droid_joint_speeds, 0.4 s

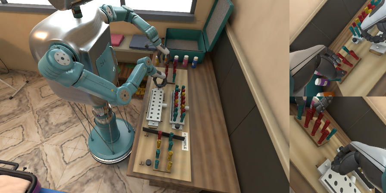R joints 43 -9 -75 80 2 -82 65, 414 141 887, 0 0 -100, 98 22 0, 18, tips 16 30 124, 20 62 125, 5 64 125. L joints 27 74 -44 124 42 -52 43, 418 316 955, 0 0 -100, -98 20 0, 31, tips 15 -24 125, 21 -70 125, 4 -70 125. Torso joints 387. Base. Camera 454 -644 1628, -12 66 -74, 98 17 -1

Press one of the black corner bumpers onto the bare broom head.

[0.11, -0.06, -0.24, -0.20, 0.11, 0.13, 0.22, 0.97, 0.000, 0.000, 0.000, 0.000, 0.000, 0.000, 0.000, 0.000, 0.000, 0.00, 0.00, 0.00, 0.00, 0.00, 0.00, 0.00, 0.68, 0.000, 0.000, 0.000, 0.000, 0.000, 0.000, 0.000, 0.000, 0.000, -0.001, 0.000, 0.000, 0.000]
